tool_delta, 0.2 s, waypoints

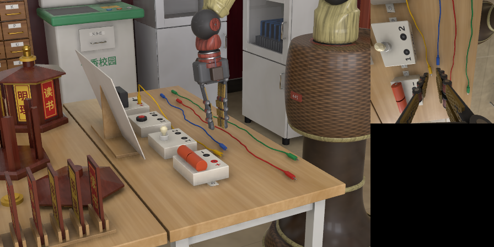R 75 529 1447, 9 99 -8, 93 -6 37, 22. Camera 1407, -1 35 94, 100 3 0

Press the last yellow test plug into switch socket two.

R500493547504503476500
